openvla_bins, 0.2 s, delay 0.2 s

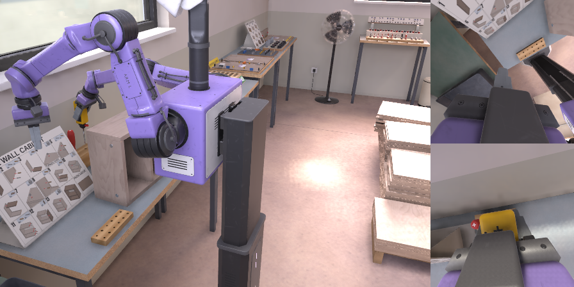R -619 -131 1748, -50 69 52, 35 -40 85, 46. L -538 2 1153, -1 91 42, 90 -18 40, 0. Base. Camera 1663, 1 -91 -42

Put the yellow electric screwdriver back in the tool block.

128 133 130 128 128 127 98 128 128 128 128 128 128 0 128 128 128
